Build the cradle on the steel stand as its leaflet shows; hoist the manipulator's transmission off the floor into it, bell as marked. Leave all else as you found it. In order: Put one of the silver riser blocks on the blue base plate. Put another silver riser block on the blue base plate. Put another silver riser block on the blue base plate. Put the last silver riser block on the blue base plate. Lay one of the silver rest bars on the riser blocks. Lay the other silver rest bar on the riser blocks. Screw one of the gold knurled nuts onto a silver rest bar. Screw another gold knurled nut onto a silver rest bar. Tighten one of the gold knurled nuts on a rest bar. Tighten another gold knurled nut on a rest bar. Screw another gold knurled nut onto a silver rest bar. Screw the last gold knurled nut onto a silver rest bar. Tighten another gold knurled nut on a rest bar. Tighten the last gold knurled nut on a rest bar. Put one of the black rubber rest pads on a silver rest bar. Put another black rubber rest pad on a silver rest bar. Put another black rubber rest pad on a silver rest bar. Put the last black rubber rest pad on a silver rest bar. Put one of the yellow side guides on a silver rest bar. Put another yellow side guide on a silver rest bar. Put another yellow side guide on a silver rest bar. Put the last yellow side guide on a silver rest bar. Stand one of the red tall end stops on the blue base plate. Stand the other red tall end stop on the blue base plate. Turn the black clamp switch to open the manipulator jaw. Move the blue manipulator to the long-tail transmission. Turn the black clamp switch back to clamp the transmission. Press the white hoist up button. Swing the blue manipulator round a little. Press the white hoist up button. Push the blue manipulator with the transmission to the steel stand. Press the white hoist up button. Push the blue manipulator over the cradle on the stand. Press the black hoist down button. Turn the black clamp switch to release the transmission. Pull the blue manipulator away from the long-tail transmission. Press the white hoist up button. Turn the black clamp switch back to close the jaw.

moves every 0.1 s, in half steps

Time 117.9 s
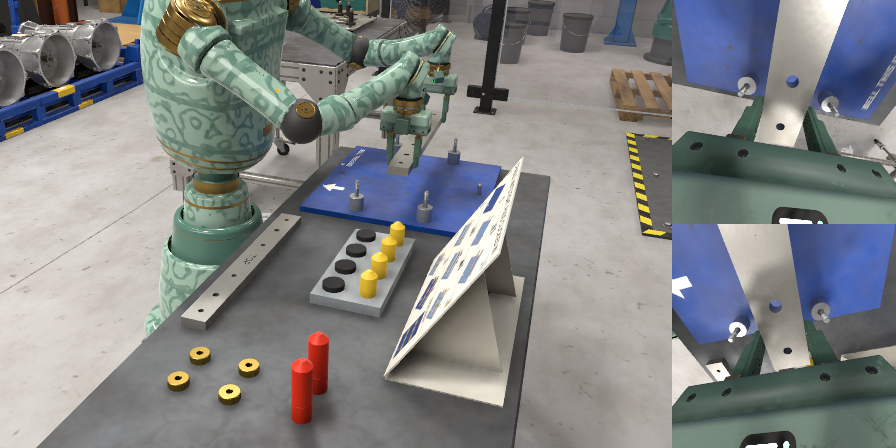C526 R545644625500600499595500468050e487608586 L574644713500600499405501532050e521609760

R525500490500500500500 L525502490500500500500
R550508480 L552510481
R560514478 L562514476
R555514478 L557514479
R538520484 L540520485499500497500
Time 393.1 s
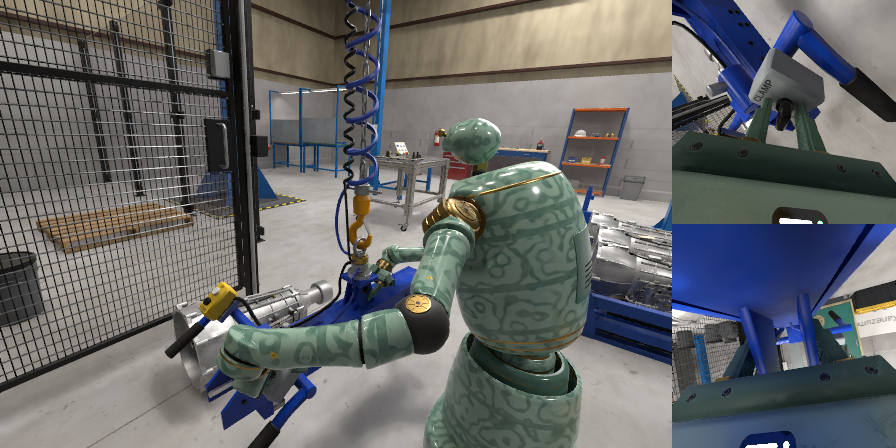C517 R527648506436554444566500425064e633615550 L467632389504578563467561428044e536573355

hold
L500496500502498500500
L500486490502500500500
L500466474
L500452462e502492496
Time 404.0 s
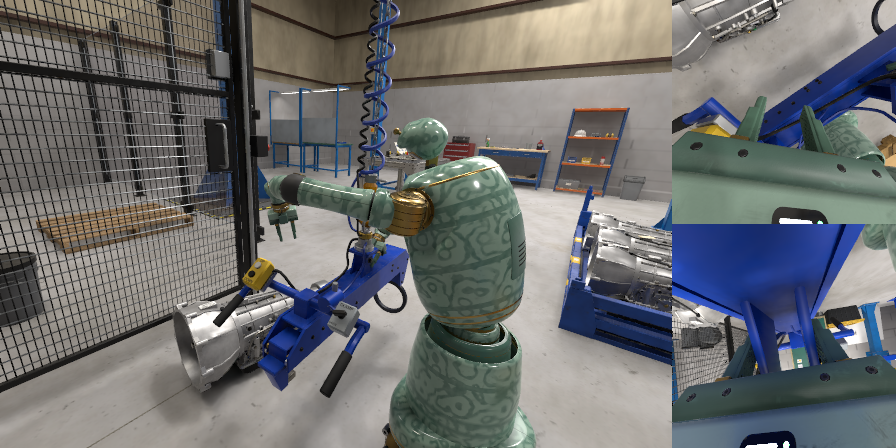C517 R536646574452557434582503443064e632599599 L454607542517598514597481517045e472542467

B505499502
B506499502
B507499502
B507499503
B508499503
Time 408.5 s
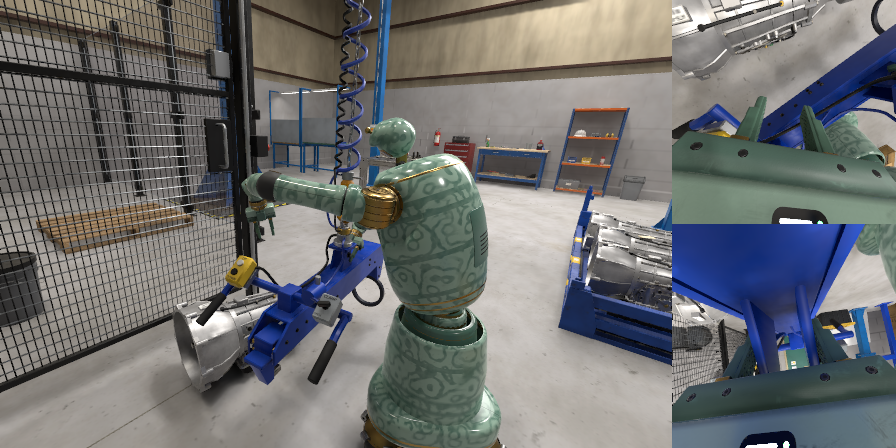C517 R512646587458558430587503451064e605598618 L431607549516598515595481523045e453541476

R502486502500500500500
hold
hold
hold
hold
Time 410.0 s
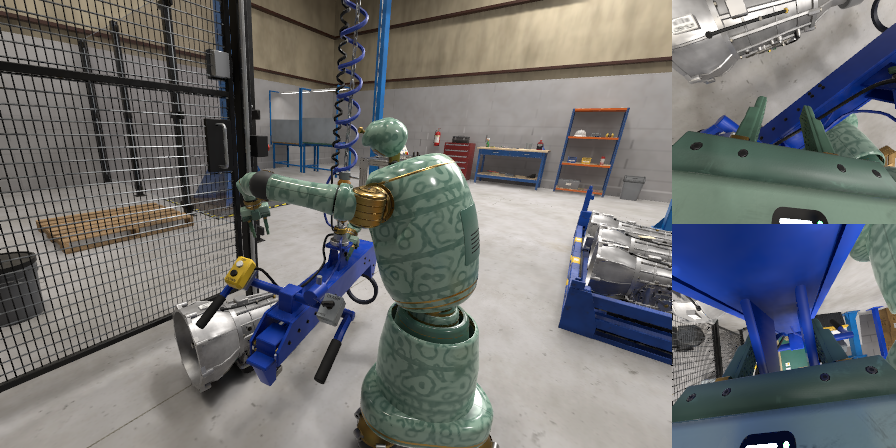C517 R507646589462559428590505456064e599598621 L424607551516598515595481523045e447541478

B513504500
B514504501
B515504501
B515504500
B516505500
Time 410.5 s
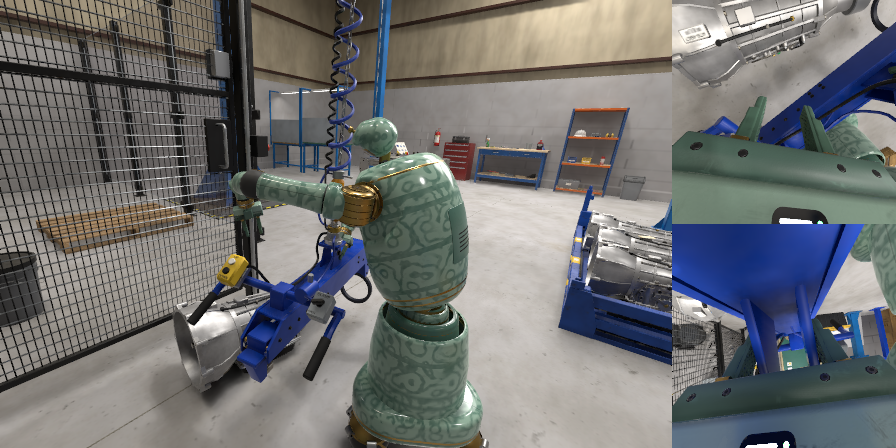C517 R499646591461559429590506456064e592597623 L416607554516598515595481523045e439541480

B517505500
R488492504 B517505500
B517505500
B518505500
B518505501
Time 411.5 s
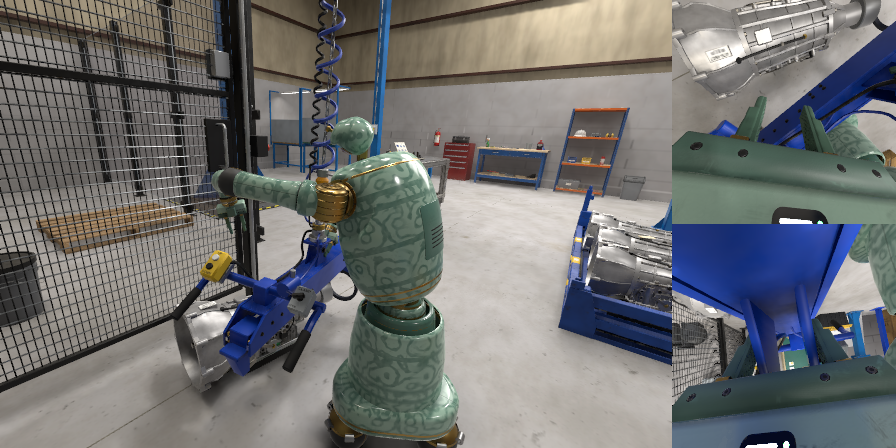C517 R481646598462558428590506457064e572597629 L397607560516598515595481523045e421542486

B515504500
B514504500
B513504501
B512503501
B511503500
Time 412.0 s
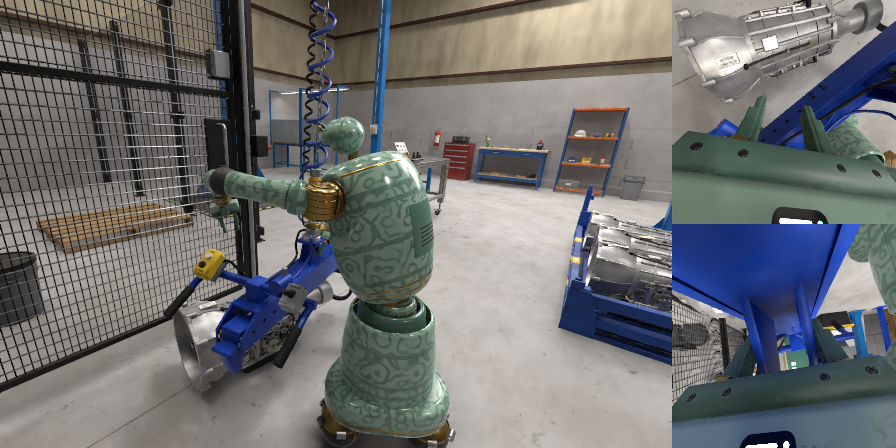C517 R473646601463559428590505457064e565597632 L390607562516598515595481524045e413541489

B510503500
B509503500
B507502500
B506502500
B505501500
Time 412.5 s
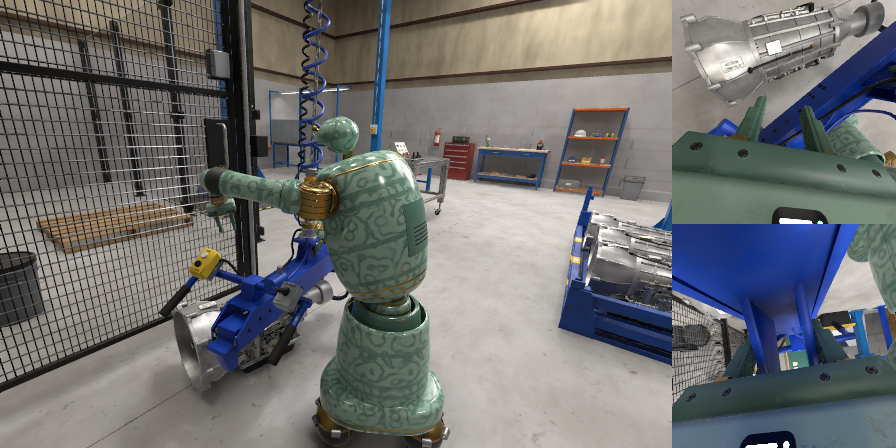C517 R469646602463559428590504457065e560597634 L386607564516598515595481523045e408541490

hold
B501501500
hold
hold
hold
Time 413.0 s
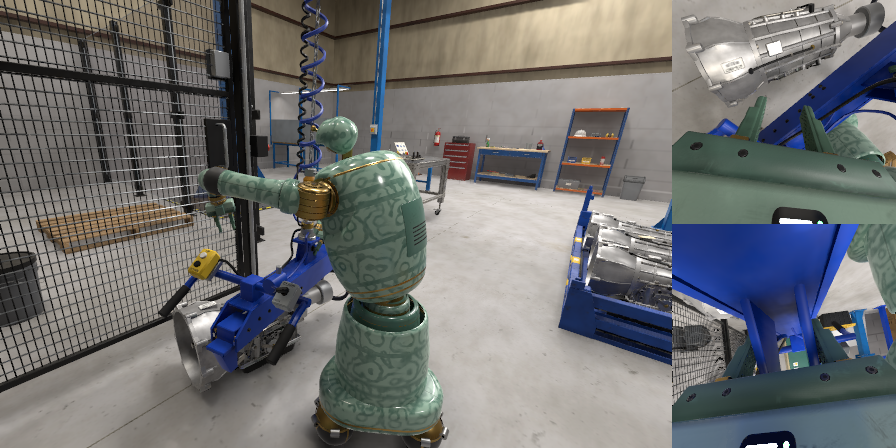C517 R468646602463559428590503456065e559597634 L385607564516598515595481523045e408541491

hold
hold
R502486502500500500500
hold
hold
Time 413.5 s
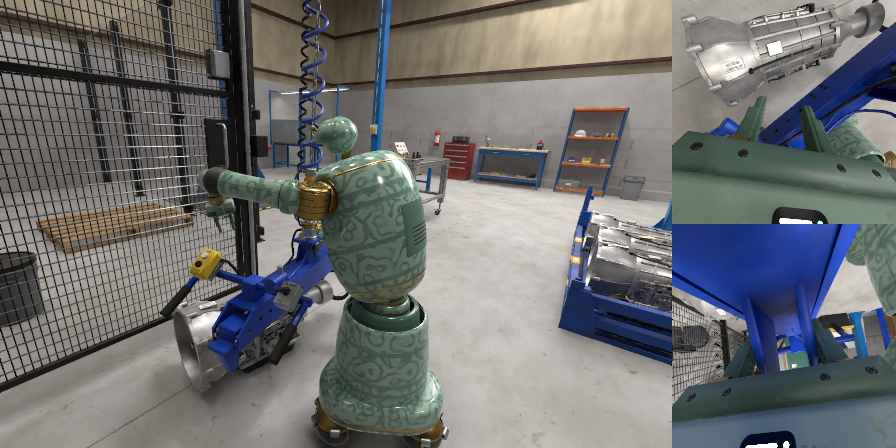C517 R470646603464560429591504458064e559597634 L385607564516598515595481523045e408541490

hold
R488486492
R482486490
R478486490
R478486490498508500500
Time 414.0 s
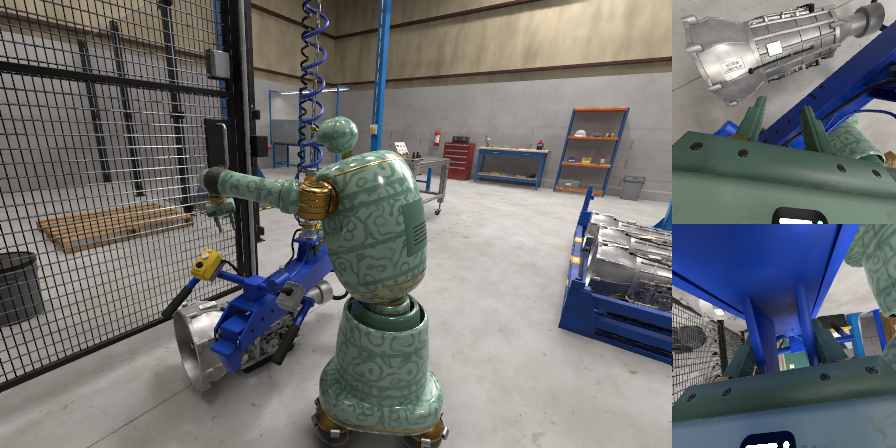C517 R469646603465560428591504459064e559597634 L385607564516598515595481523045e408541491

R478486492
R476486492496512500500
R474486492496514502500
R470486492496516502500
R466486490
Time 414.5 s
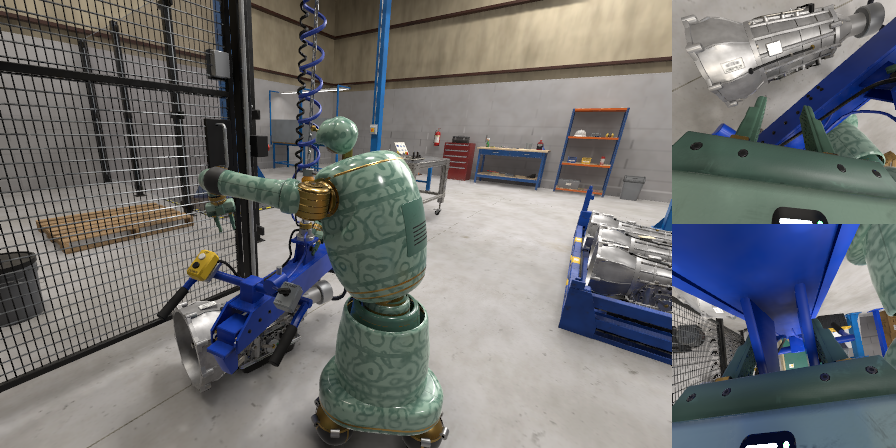C517 R466646601465560428591504460064e556598634 L385607564516598515595481523045e408541491

R462486490496518502500
R458486488496520502500
R456486488496522502500
R456486486496524504500
R454486486496524504500
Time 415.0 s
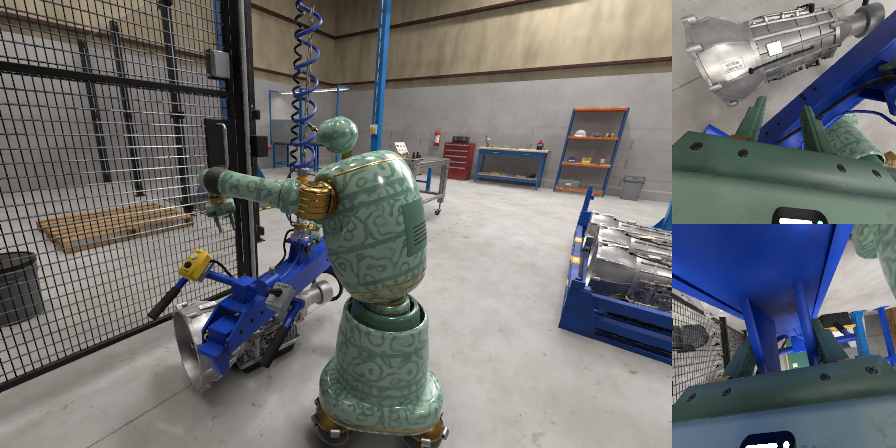C517 R459646598464559428590504457065e550599633 L385607564516598515595481523045e408541491

R454486488496524506500
R454486492496526506500
R456486498498528504500
R460486504498528504500
R462486510496528506500
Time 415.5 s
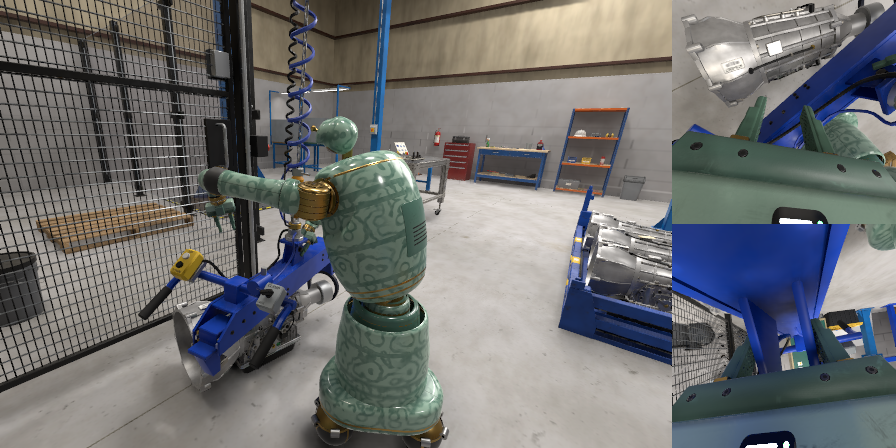C517 R452645597461559429589504454067e546601631 L385607563516598515595481524045e408541490

R464486514496530506500
R464486516498532504500
R464486516498532504500
R464488514498528504500
R462488514498530504500
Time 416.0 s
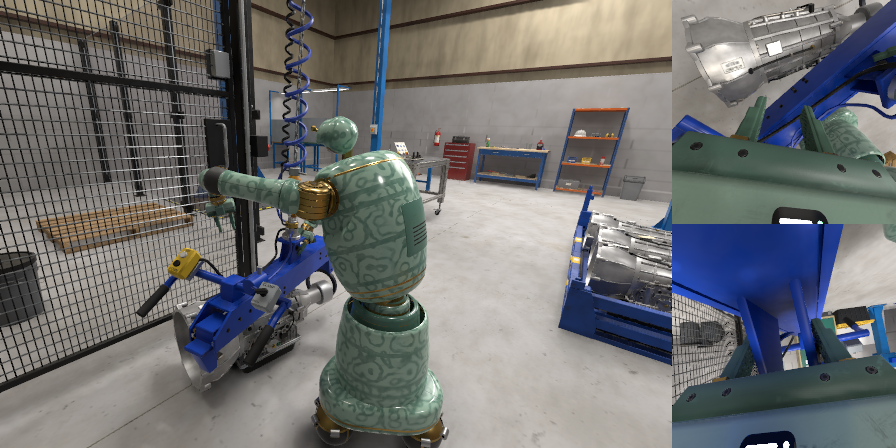C517 R448645600456558432586505449069e544601631 L385607564516598515595481523045e408541491

R460488514498530504500
R460488516496532504500
R460488518496532504500
R460488520496532502500
R460490522494532502500
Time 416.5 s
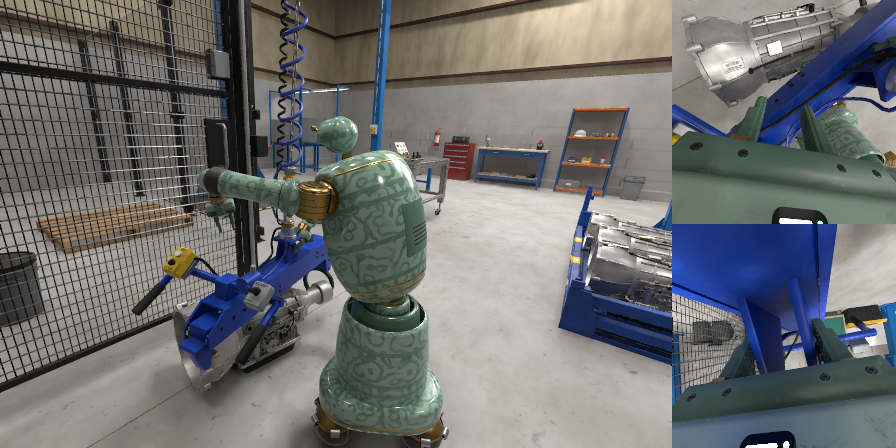C517 R443645603451559435582506444071e541601630 L385607563516598515595481524045e408541490

R462490522494532502500
R462490522494532500500
R462490522494532500500
R464490522494532502500
R464492522494532502500
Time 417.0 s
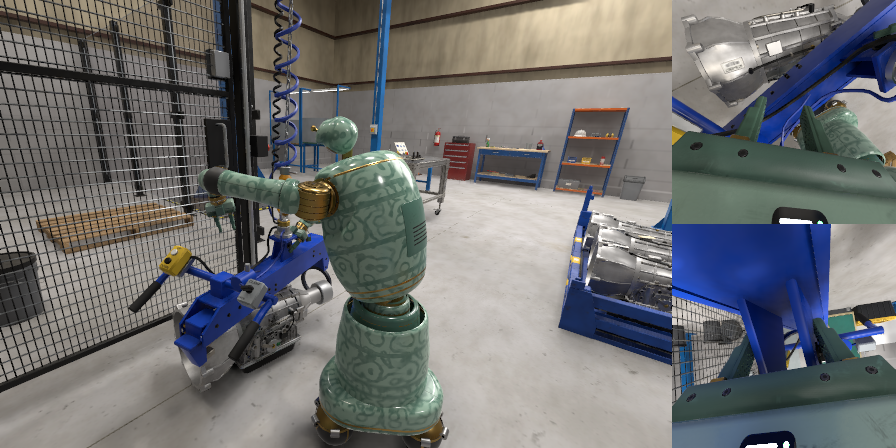C517 R437645608448558438579506439072e537601630 L385607564516598515595481523045e408541491

R466492524494532500500
R466492524494534500500
R468492522494532500500
R470494520494530500500
R472494518494528498500
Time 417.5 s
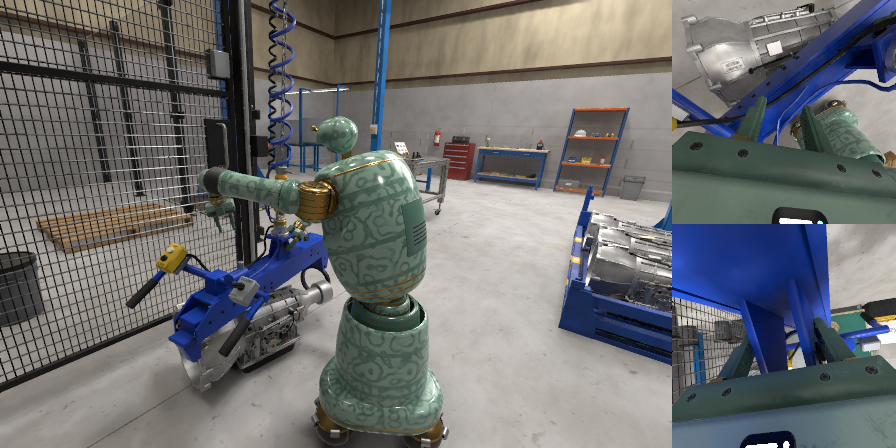C517 R433645612444558441575506434073e534601629 L385607564516598515595481523045e408541491

R474494516494528498500
R476494514
R476494514492526500500
R476494514
R476494514494528498500
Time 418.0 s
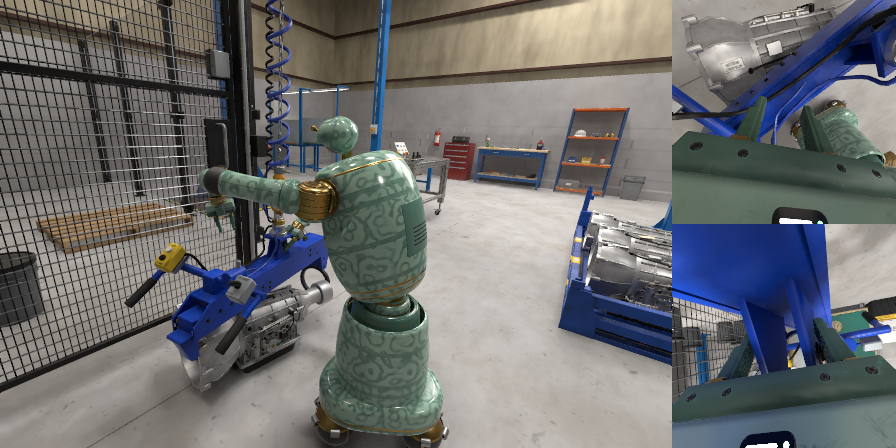C517 R431645614444558441574504433074e532600628 L385607563516598515595481523045e408541491

R478494514
R480494512
R482492510492524500500
R482492508
hold
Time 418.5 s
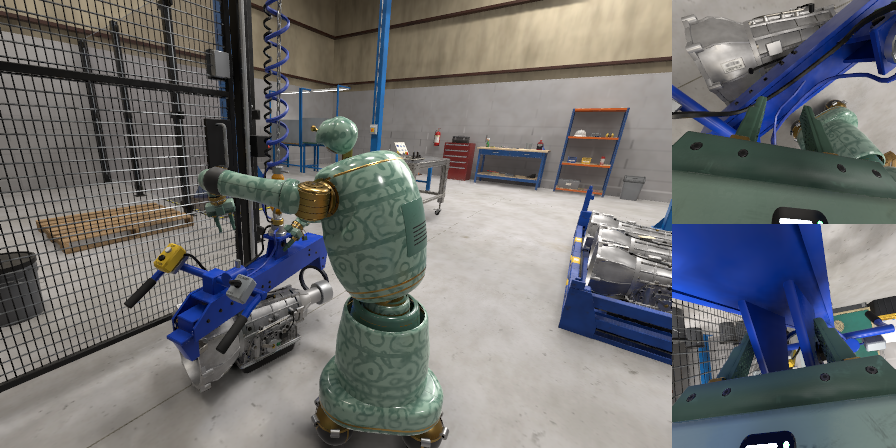C517 R430645615444558442574504433074e530600628 L385607563516598515595481523045e408542491

R484492508
hold
hold
R486492504
R490492502494522498500
R494492496494518498500
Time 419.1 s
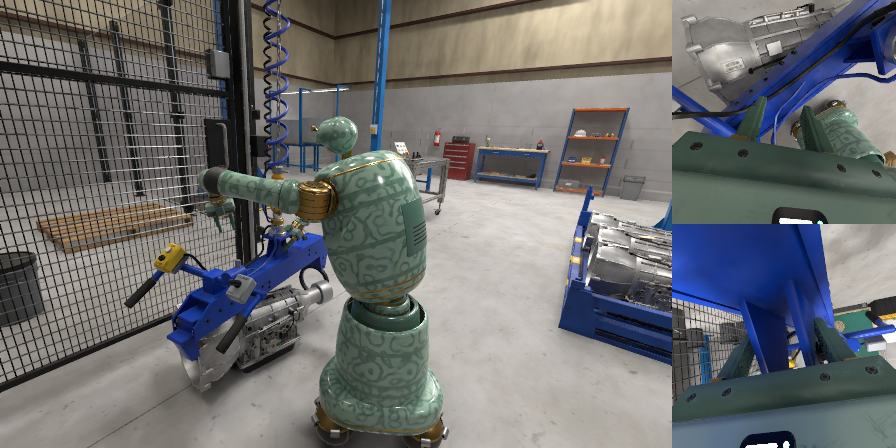C517 R430645614444559442573504432074e531600628 L385607564516598515595481523045e408541491

R500494490492514500500
R506494482492510500500
R512494476492504500500
R518494470492496500500
R520494464492492498500
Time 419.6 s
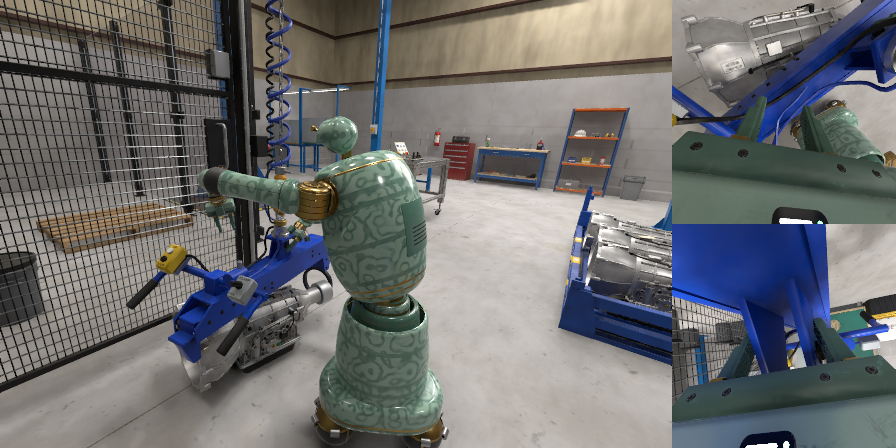C517 R435645610446558439576503435073e535601629 L385607564516598515595481523045e408541491

R522496462494492500490
R520496462494490500490
R520496464494490500490
R520496466494492500490
R518496468496492500490
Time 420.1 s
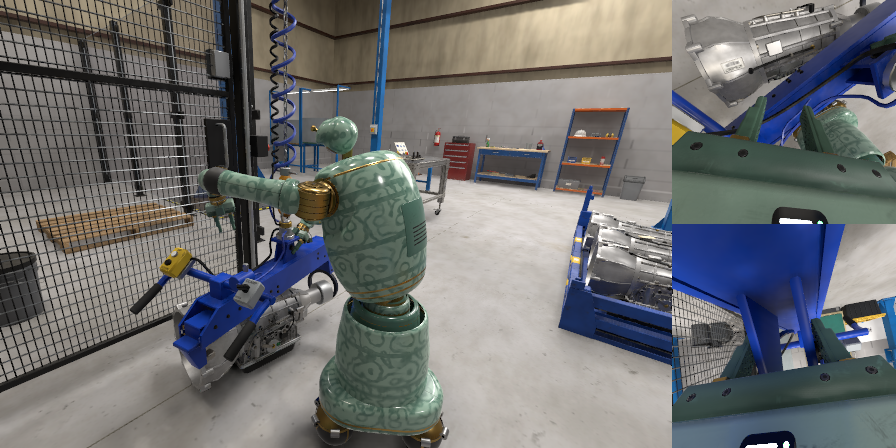C517 R442645603454557432584502445068e538601629 L385607564516598515595481523045e408542491

R516496470496494500490
R512496474496496500490
R508496478496498500490
R502496484496502500490
R500496488496504500490
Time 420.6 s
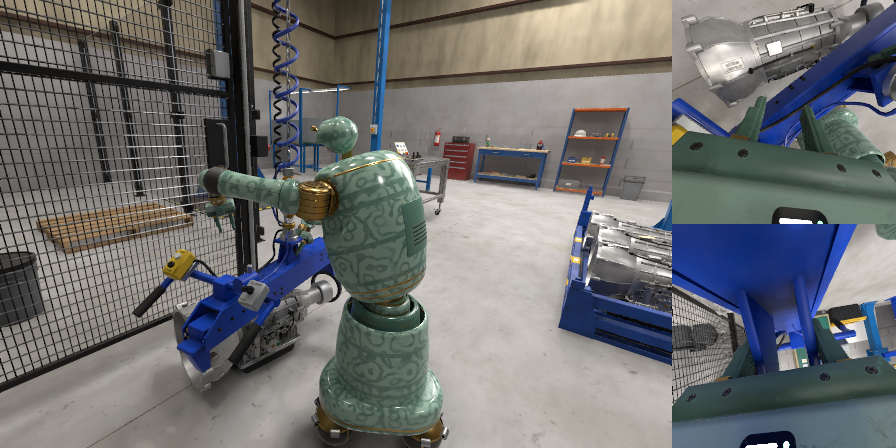C517 R447645598461557428588501453065e539602630 L385607564516598515595481523045e408542491

R496496490496506502490
hold
hold
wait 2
R492496490
R492496488498508502500
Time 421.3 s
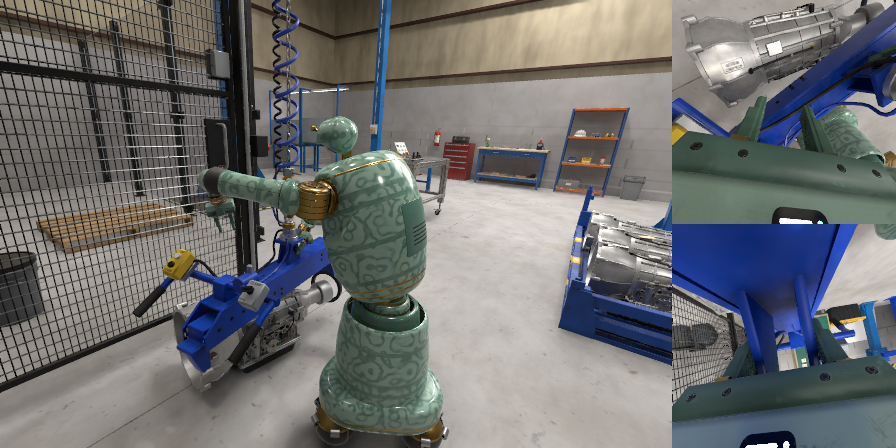C517 R447645598461557428588501453064e539602630 L385607564516598515595481523045e408541491

R490496486498510502500
R490496484
R488496482498510502500
R486496482496512502500
R486496482
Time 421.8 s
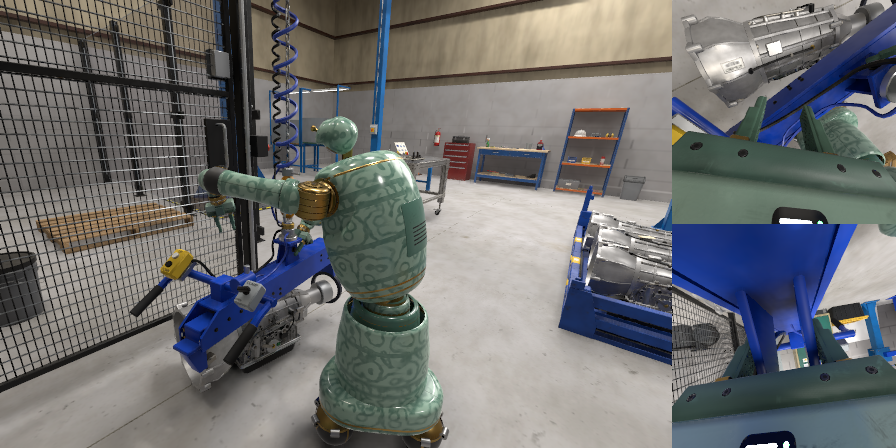C517 R445645597460557428587501451064e539602629 L385607564516598515595481523045e408541491

R486496482498512502500
R484496482498514502500
R482496484498514502500
R482496490498514502500
R480496494498514502500
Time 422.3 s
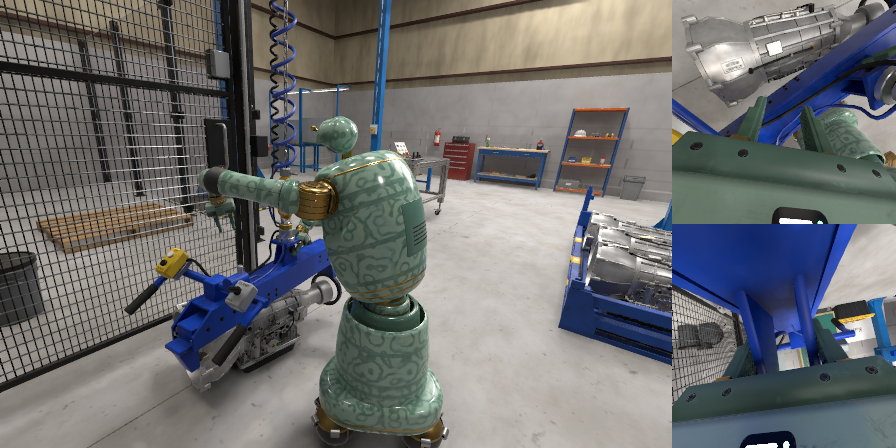C517 R443645594457557430586501448064e538603628 L385607563516598515595481523045e408541490

R480496498498514502500
R480496498498516502500
R482496498498516502500
R480496498498516502500
R480496498500516502500
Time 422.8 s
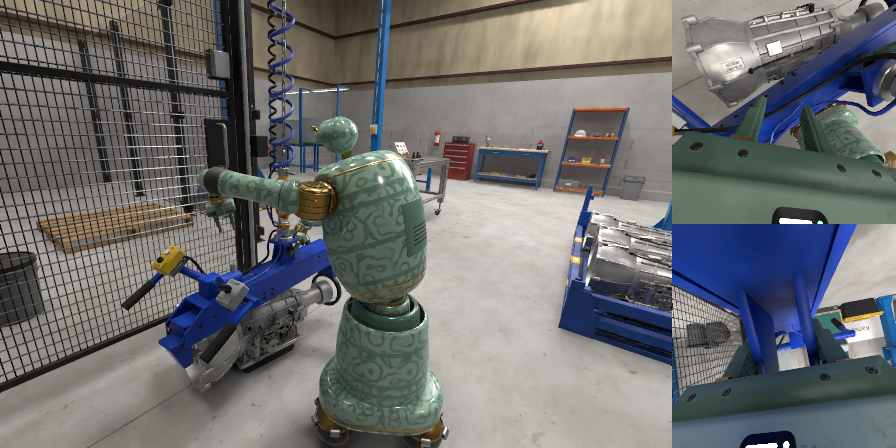C517 R440645596454557432583501445064e537603628 L385607564516598515595481523045e408541491

R478496498500516502500
R478496498500516502500
R478496498500516502500
R480496498
R480496500500514502500
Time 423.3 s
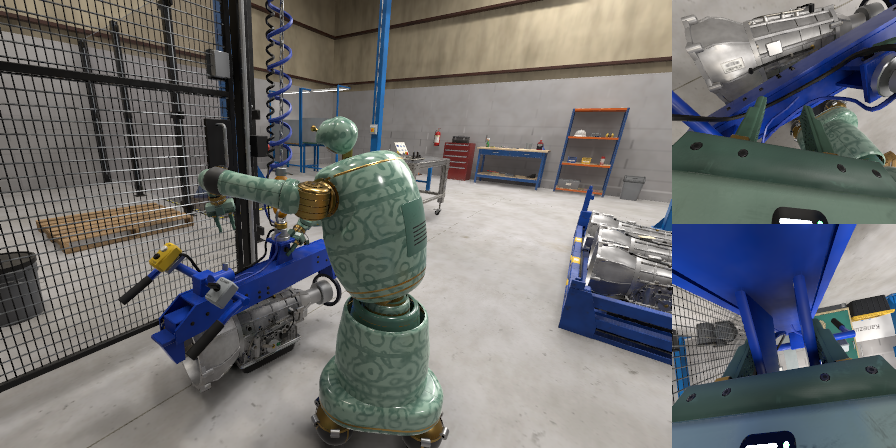C517 R437645597450557434580501440064e535603627 L385607564516598515595481523045e408541491

R480496500500514502500
R480496500500514502500
R480496500500514502500
R482496500
R482496498500512500500
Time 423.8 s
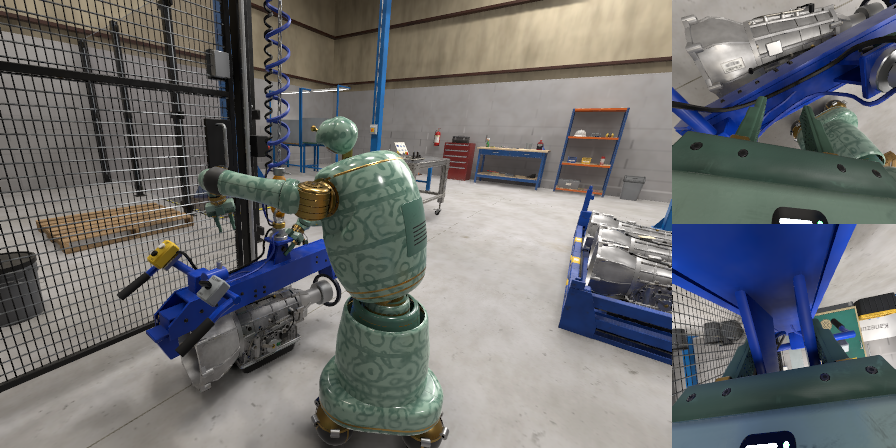C517 R434645599448557437578502437064e534603627 L385607564516598515595481523045e408541491

R484496498500512500500
R486496498500512500500
R486496498
R486496498500512502500
hold
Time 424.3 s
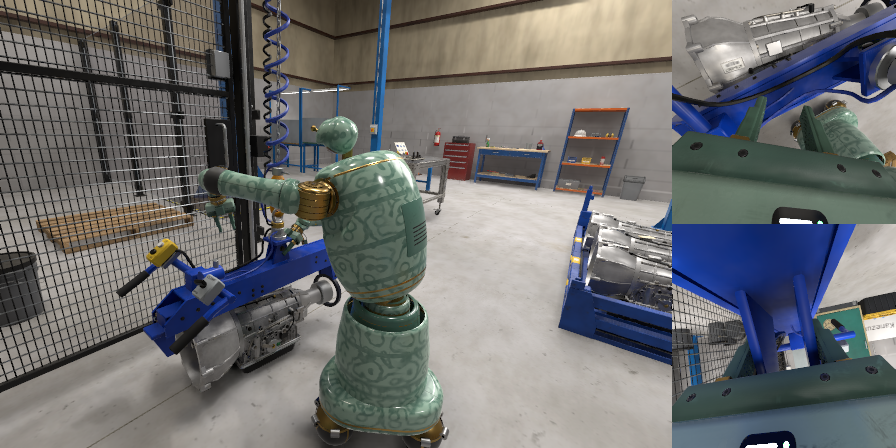C517 R432645599446557438576502435064e533603627 L385607564516598515595481523045e408541491

R488496496
hold
hold
R488496494 L490494470506490500500
L480488440512480500500
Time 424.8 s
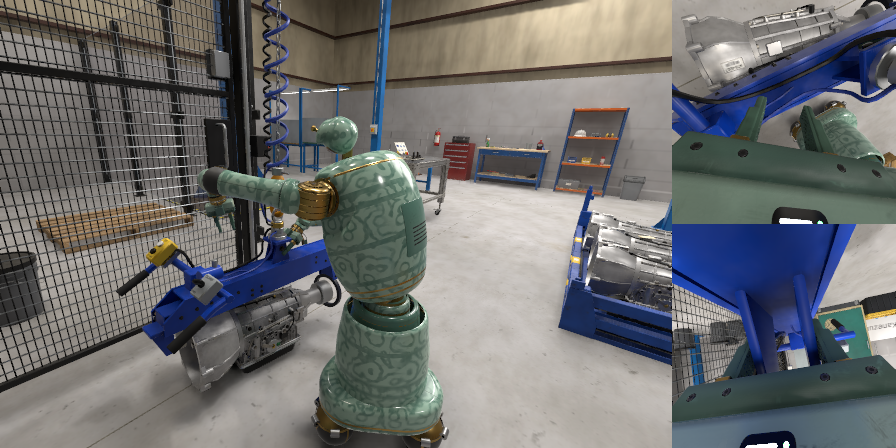C517 R432645599446557439576502435064e533603627 L385607561515597517595481526045e407541487

R484496494 L477486428514478498500
R482496492 L479486430514478498500
R480496492 L477488430514478498500
R478496490500510500500 L475488430514476498500
R476496490 L477488430512476498500e513498418
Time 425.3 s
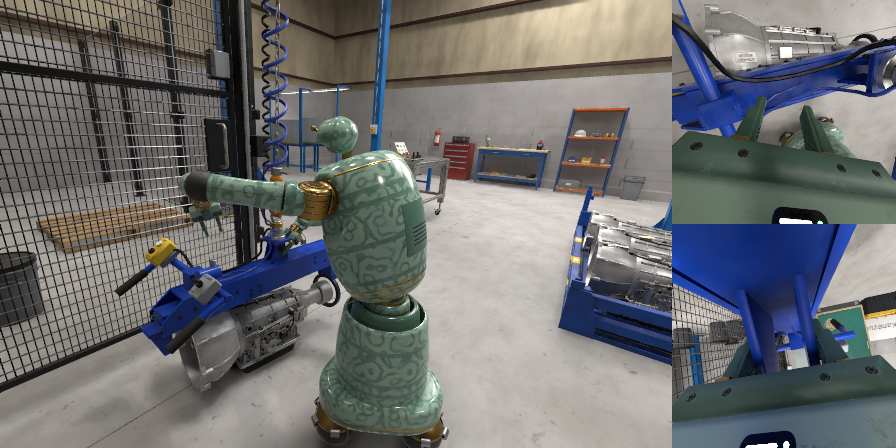C517 R430645599446557438576502435064e532603626 L378603542510594533587475543045e406541461

R476496490 L479488432512478498500e517500422
R474496490500512502500 L477488432512478498500e519508426
R472496490 L475488430514478498500e523510426
R470496490500514502500 L477486430514478498500e527506430
R468496490 L477488430512478498500
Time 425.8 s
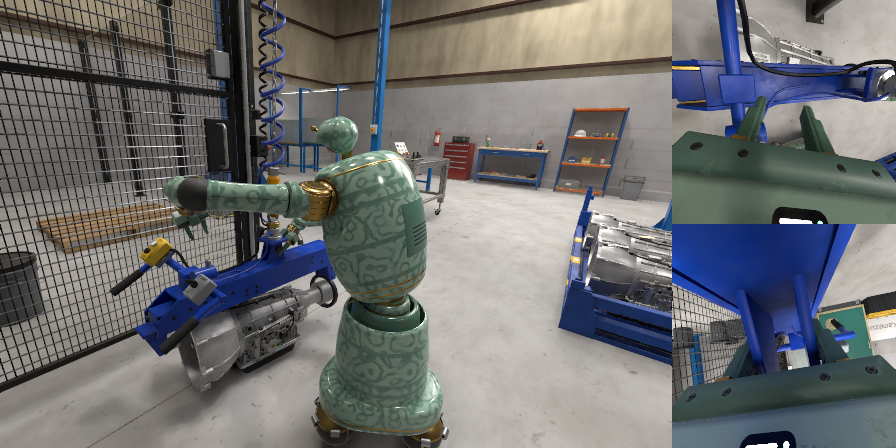C517 R427645598445557439576502435064e528603624 L371600523503589546575468558045e412542440

R466496490500516502500 L475488430512478500500
R466496492500518502500 L477492432514478500500
R466496494 L475494430514476498500
R466496494500520502500 L475496430514478498500
R466496496 L475500430514478498500
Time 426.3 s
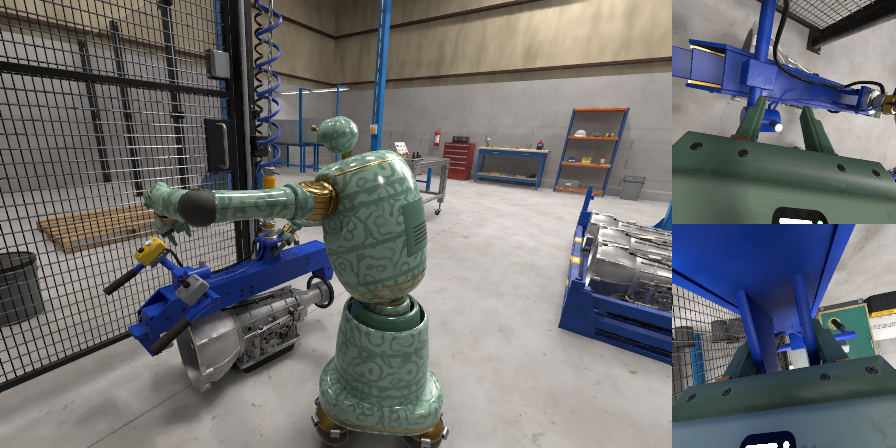C517 R421645596444557439575503434064e523603622 L364598504492582557561459568045e422547423

R466496496500522502500 L477502430512476498500
R464496494500522502500 L479504436510480500500
R462496494500522502500 L480506444510484500500
R462496494500522502500 L482508452508486500500
R460496492500522502500 L484508458506490500500
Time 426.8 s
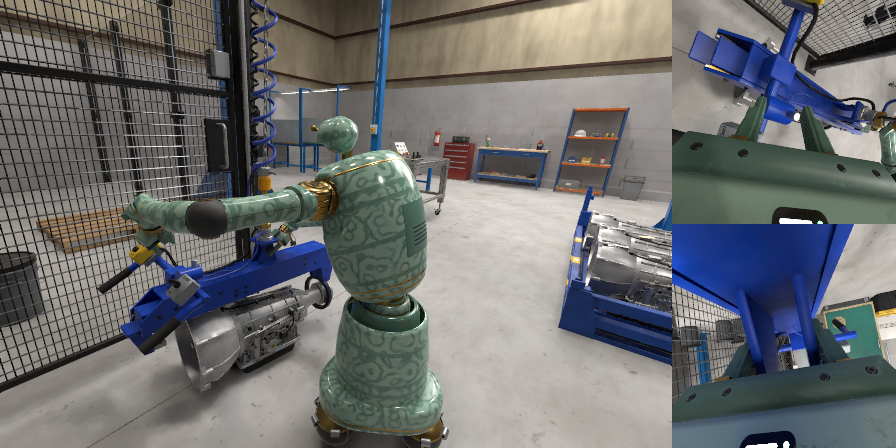C517 R416645595443557441573503432065e519603620 L359599488482576562548451573045e429550415

R460496492500522502500 L486508462506492500500
R460496492500522504500 L486508464506492498500
R462496492 L488510462504492498500
R462496494500520502500 L488510462504490500500
R464496494500520502500 L488512464504490500500
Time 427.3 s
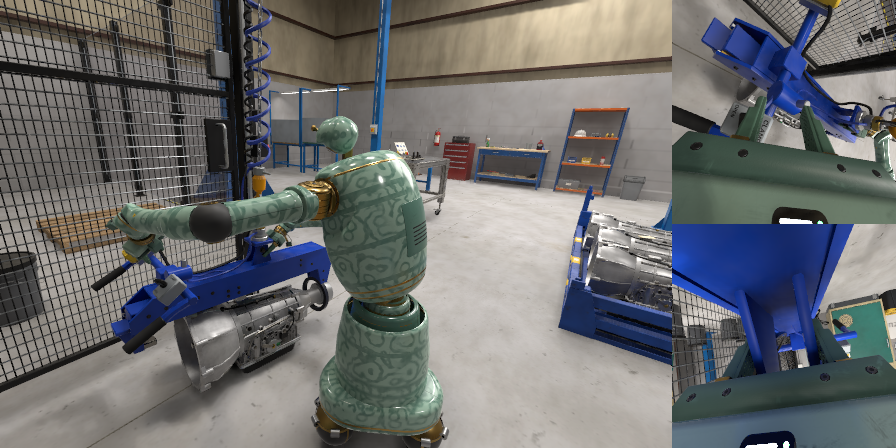C517 R410645592440557443570503429065e514602617 L355602477477573564541447574045e433552412

R466496496 L488514464504492500500
R468498496500518502500 L488512464506492500500
R470498498 L486512464506492500500
R472498498500516502500 L488516466504492500500
R474498498500516502500 L488516468504492500500
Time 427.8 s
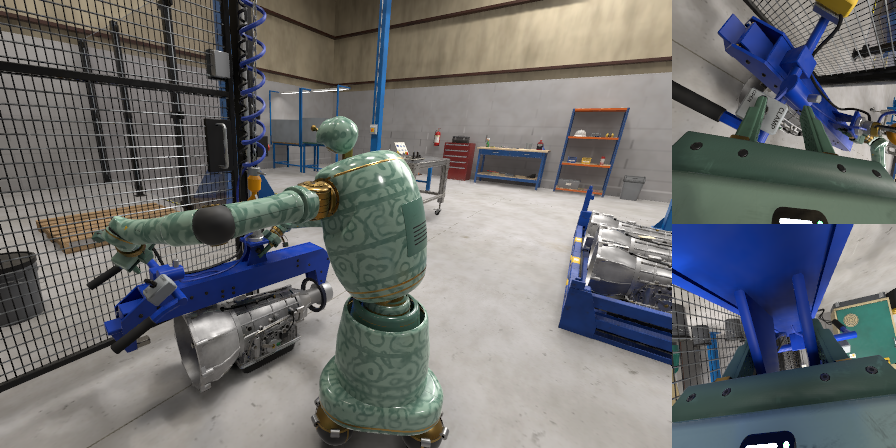C517 R406645591439557445568503427065e511601615 L352606468472570566535444575045e434552410

R476498498500516502500 L492508478
R478498500
R478498500
hold
R482498500
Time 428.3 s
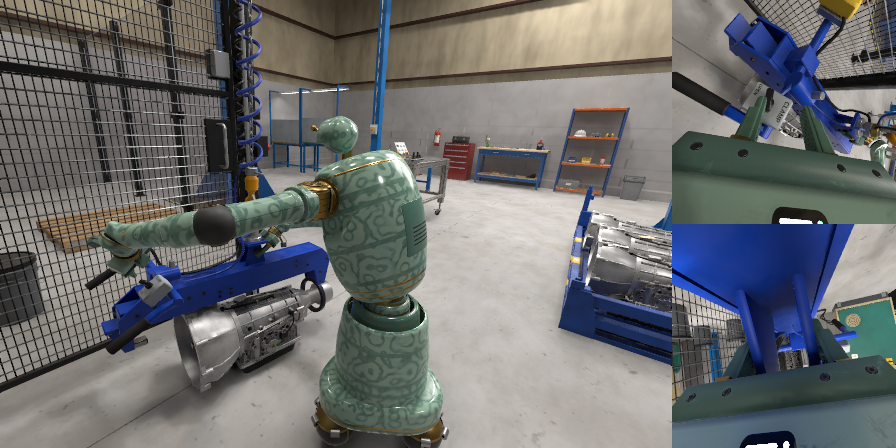C517 R403645590438557446568503426065e509601613 L351607465471569566534443575045e435552410

R482498500500514500500
hold
R484496502
R484496502
hold
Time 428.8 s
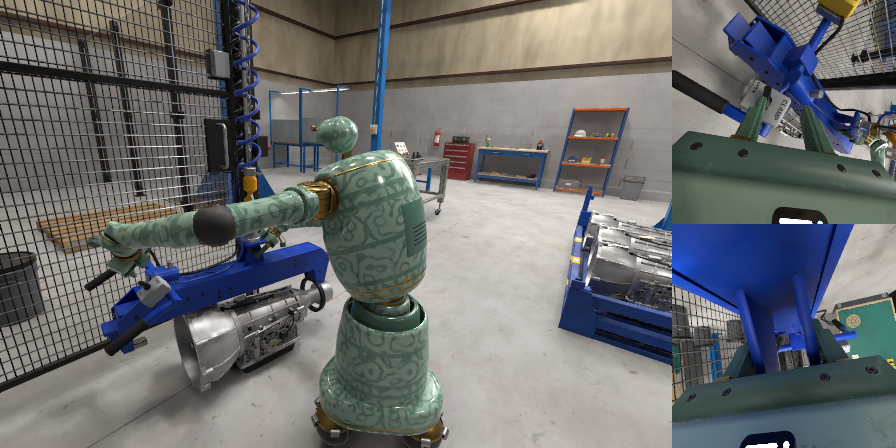C517 R403645590439558446567503426065e507600613 L351607465471569566534443575045e435552410

R484496502500514500500
hold
hold
hold
hold
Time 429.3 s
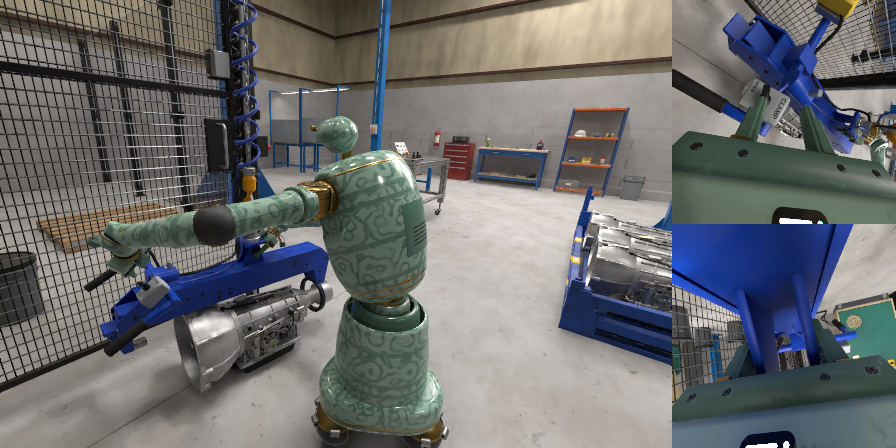C517 R402645590439558446567503426065e507600612 L351607465471569566534443575045e435552410

hold
hold
L502502500
L500504502
L500502502
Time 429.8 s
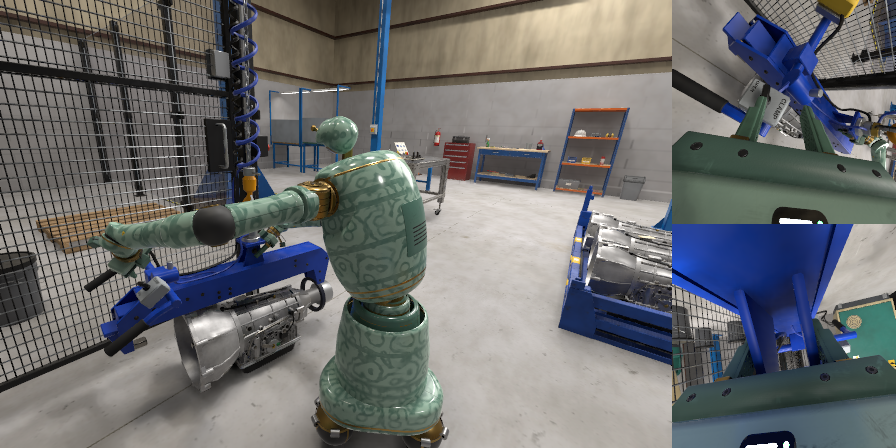C517 R402645590439559447567503426065e507600613 L351608466471569566534443575045e434552410

hold
hold
L498528500502496500500
L498558502502494502500
L496568506502496502500
L496562508502496502500
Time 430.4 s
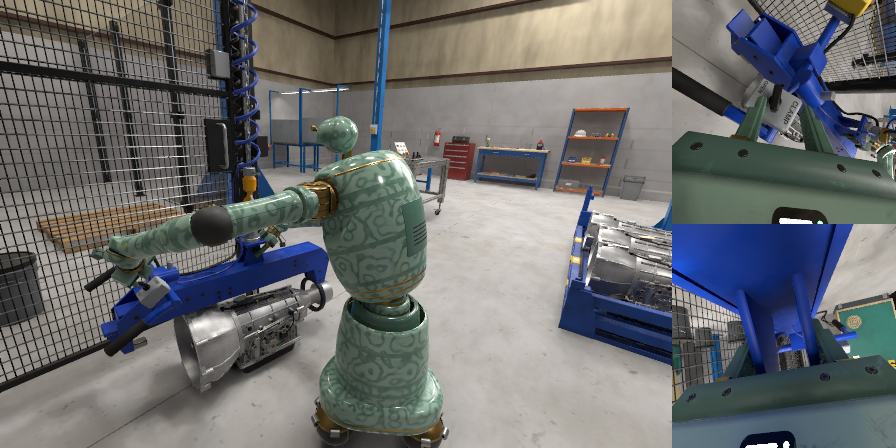C517 R402645590439559447567503426065e507600613 L350618467469568566532442575045e432553412

L494550514
L490532520
L494516514
hold
hold
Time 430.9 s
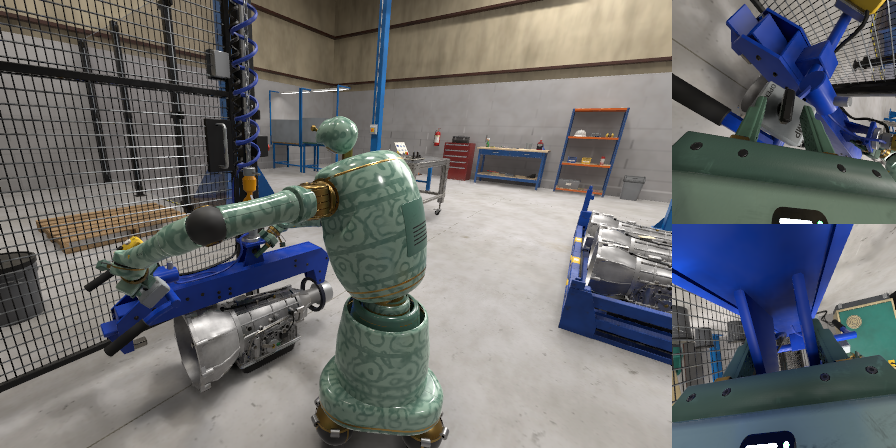C517 R402645590439559447567503426065e507600613 L348626470467568566532442575045e428555416

L500498498500500500460
L500498500500500500460
L500498500500500500474
hold
L500502496498498498500
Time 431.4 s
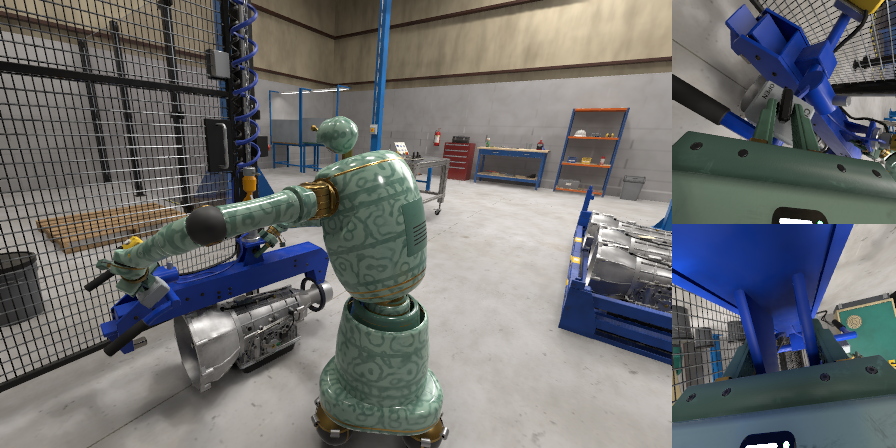C517 R402645590439559447567503426065e507600613 L348625470467568566532442575021e428555416

L500502496494488492500
L500502496488476488500
L500502496486472484500
L500502496486472484500
L500502498484472486500
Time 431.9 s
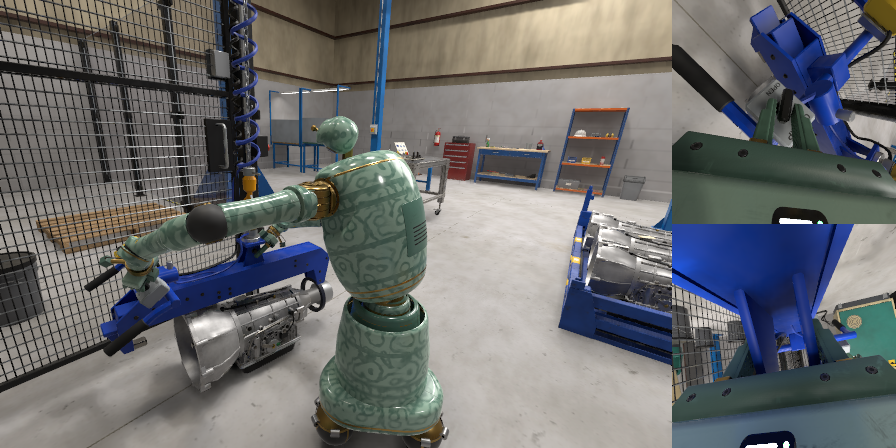C517 R402645590439558447567503426065e507600612 L348625470464578551509449585021e429553416

L500502498484472486500
L500502498486472484500
L500502498484472484500
L500502498484472484500
L500502498484472484500
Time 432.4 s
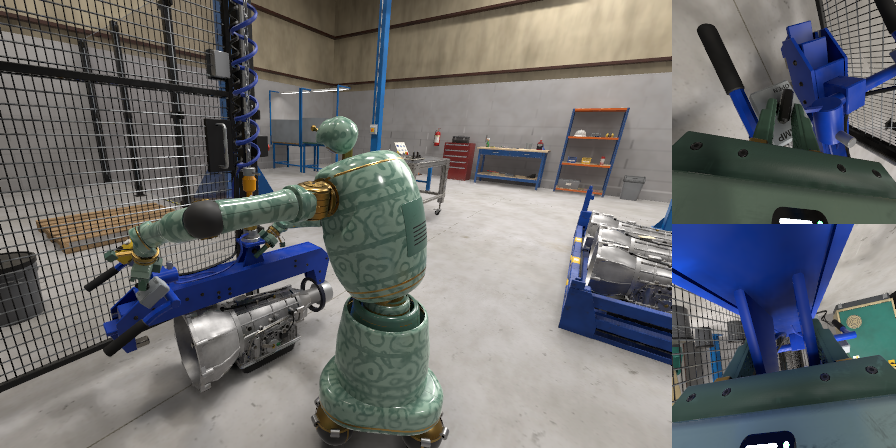C517 R402645589439558447567503426065e507600612 L348625470465589529478462590020e425552419

L500502498484472484500
L500502498484472486500
L500502498484472486500
L500502498484472484500
L500502498484472484500
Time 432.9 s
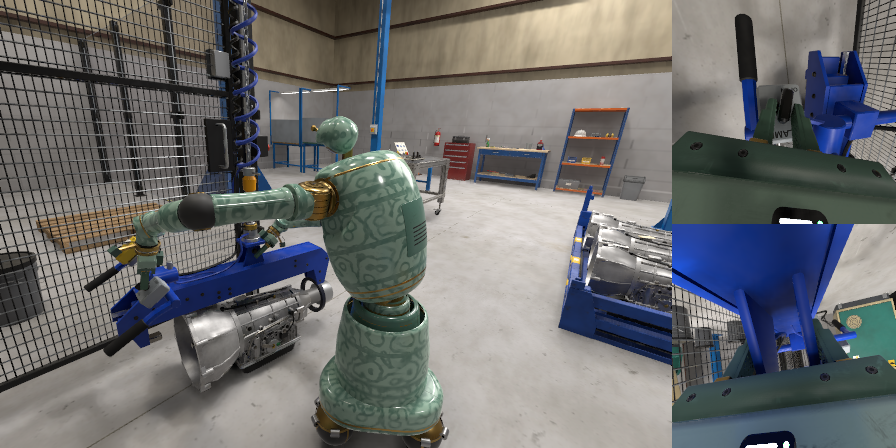C517 R402645589439559447567503426065e507600612 L348625470474596507448481583020e419549427

R488496506498514502508 L500502498484474486500
L500502498484474484500
L500502498484474484525
R492498508500508500505 L498502498490486492500
L498502498496496498500
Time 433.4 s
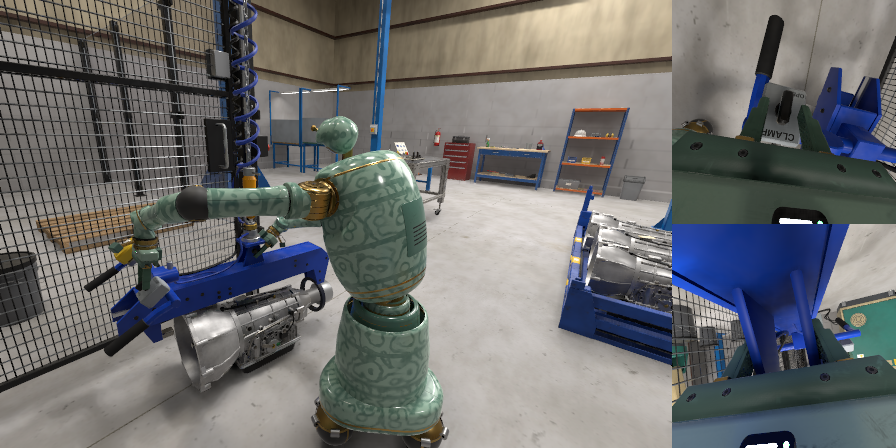C517 R402645590437558448565502424066e507600613 L348626470488599490429498570045e412548438

hold
R490498502500508502500 L502492500
L504464502
L508436506
L510424508
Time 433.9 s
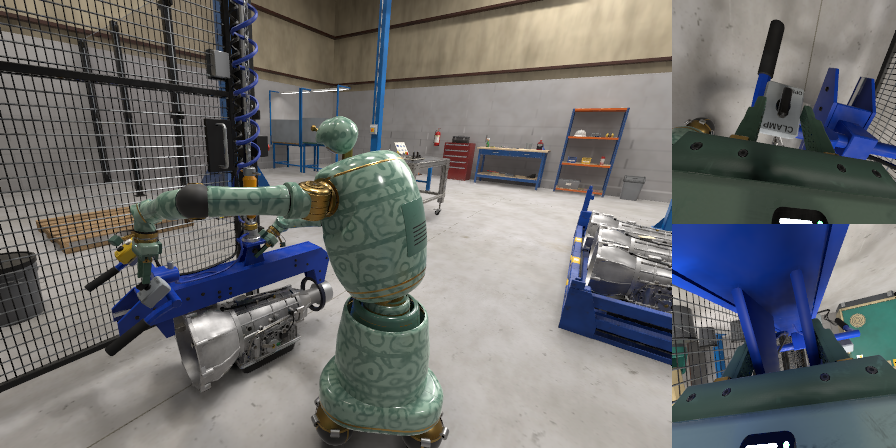C517 R402645590438558448566502425066e507600613 L349618471487599489429498570045e413545437

L510428506e508470490
L506456502
L502484500
hold
hold
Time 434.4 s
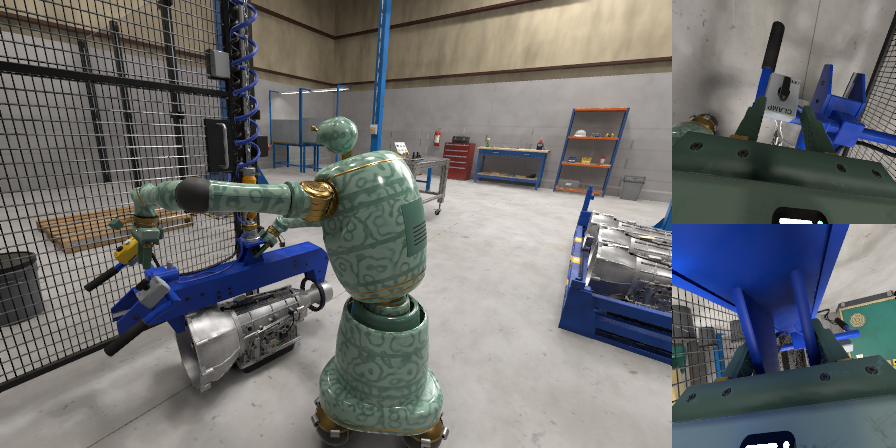C517 R401645589438558448566502425066e507600612 L350608471488599489429499570045e415541435

hold
hold
hold
R498512520502508500535
hold
